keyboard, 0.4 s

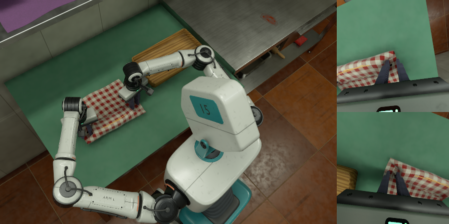R -68 1201 649, 0 100 0, -68 0 -74, 22. L -268 1200 496, 0 100 0, -89 0 -46, 24. Base. Camera 1235, 7 89 45, 100 -7 0

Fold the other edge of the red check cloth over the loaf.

R> a30 r23 w51 i5 e3 j5 z11 L> a39 r22 w43 i6 q3 j4 z8
